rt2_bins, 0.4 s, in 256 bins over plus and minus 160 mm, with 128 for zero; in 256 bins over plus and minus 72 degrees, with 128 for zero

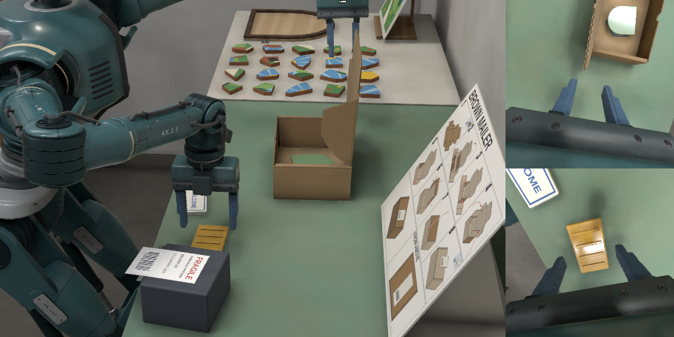R 361 -262 47, 1 0 -100, 100 -3 1, 78. L 595 223 195, 6 -34 -94, -100 -2 -5, 40. Base. Camera 564 -1488 814, -9 88 -47, 100 9 -1

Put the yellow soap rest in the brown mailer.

0 128 126 106 129 127 127 147 128 128 128 128 128 128 162 128 128 128
